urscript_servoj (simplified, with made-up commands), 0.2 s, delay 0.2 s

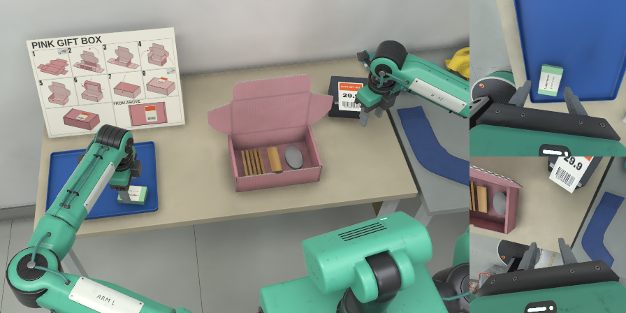R joints 106 49 -88 97 -78 103 -149, 588 -271 197, 0 0 -100, 34 -94 0, 45. L joints 103 58 -104 92 97 -87 104, 617 395 63, 0 0 -100, 94 -33 0, 69. Torso joints 465. Base. Camera -208 282 1286, 57 -13 -81, -24 -97 -1
right: servoj([1.8486, 0.8472, -1.5306, 1.6983, -1.3550, 1.7902, -2.6068])
right: rq_move(152)
left: servoj([1.7981, 1.0169, -1.8136, 1.6133, 1.6844, -1.5127, 1.8165])
left: rq_move(94)
set_torso([0.465])
set_base([0.000, 0.000, 0.0000])

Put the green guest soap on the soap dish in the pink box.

left: servoj([1.7350, 1.0081, -1.8205, 1.6132, 1.6514, -1.4527, 1.8186])
left: rq_move(85)
